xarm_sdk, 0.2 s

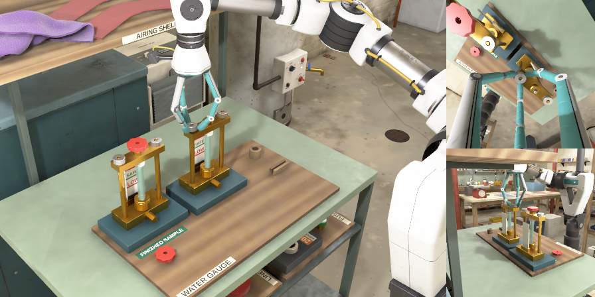R 581 98 229, 0 0 -100, 22 -97 0, 25, tips 0 -19 198, 16 10 199, -17 9 199. Base. Camera -220 805 889, 58 -59 -56, -70 -71 2
arm.set_servo_cartesian([581.0, 97.6, 229.5, -179.9, 0.0, 13.0])
arm.set_gripper_position(123)
arm.move_thumb(0.0, -18.9, 197.9)
arm.move_index(16.3, 9.9, 198.5)
arm.move_middle(-17.0, 8.7, 198.7)
base.move(0.0, 0.0, 0.0)

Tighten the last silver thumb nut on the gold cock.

arm.set_servo_cartesian([580.7, 97.7, 228.9, -180.1, -0.1, 51.2])
arm.set_gripper_position(119)
arm.move_thumb(0.0, -18.4, 197.7)
arm.move_index(15.3, 8.8, 198.3)
arm.move_middle(-16.6, 8.6, 198.6)
base.move(0.0, -0.1, 0.0)
